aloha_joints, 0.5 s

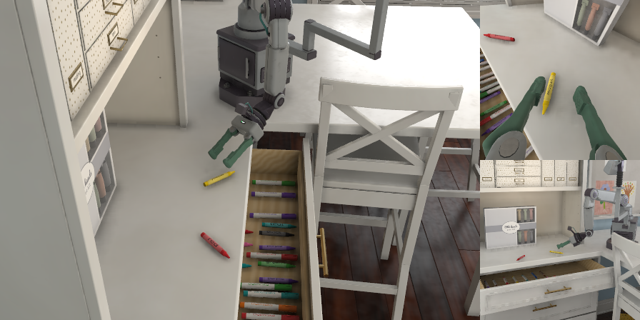R joints -57 75 112 54 -64 -167, 374 291 942, 87 1 -50, -5 -99 -11, 50. Camera 1108 1200 1727, -54 -62 -56, -75 66 0
[-0.999, 1.307, 1.946, 0.934, -1.116, -2.908, 0.50]

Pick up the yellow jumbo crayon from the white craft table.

[-1.032, 1.402, 1.849, 0.894, -1.118, -2.936, 0.40]
